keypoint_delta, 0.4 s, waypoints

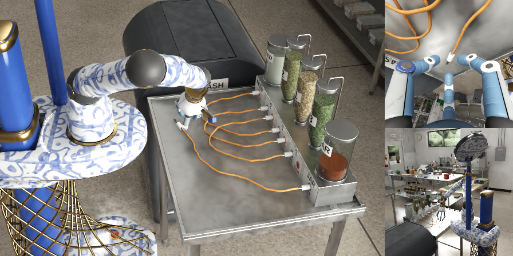R 2 1131 1429, -12 91 39, -95 0 -30, 36, tips 0 -26 147, 23 13 146, -22 13 147. Base. Camera 1205, 1 63 77, 100 -2 0

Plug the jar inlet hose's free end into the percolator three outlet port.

R482513525481500500494500492t500500500i500500500m501500500 B500500500
